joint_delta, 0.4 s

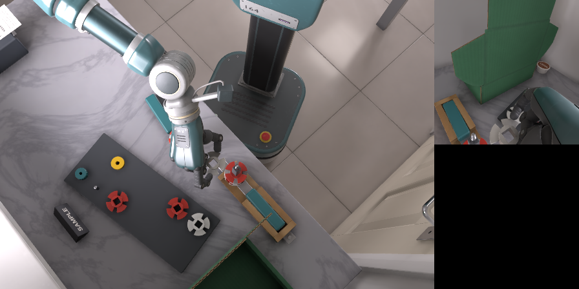R joints 119 41 -117 130 -121 44 -72, 449 40 142, -7 46 -88, 99 15 0, 29, tips 16 17 107, 16 78 108, 6 45 63, -10 42 56, -22 42 51. Torso joints 635. Camera 609 119 981, -23 -11 -97, -40 92 -1

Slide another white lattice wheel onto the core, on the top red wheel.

R511484504509516517494485t500506498i501492498m500499500r500500500l500500500
